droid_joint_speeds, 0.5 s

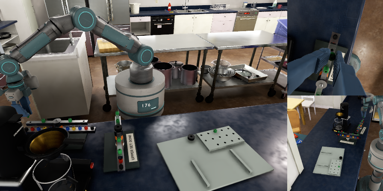R joints 74 48 71 0 61 -145, 216 -655 173, 0 0 -100, -95 33 0, 13. Torso joints 316. Base. Camera 1120 -377 720, -81 29 -52, 34 94 -1

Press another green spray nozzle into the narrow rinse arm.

[0.00, -0.01, 0.02, 0.00, -0.01, 0.00, 1.00, 0.000, 0.000, 0.000, 0.000]
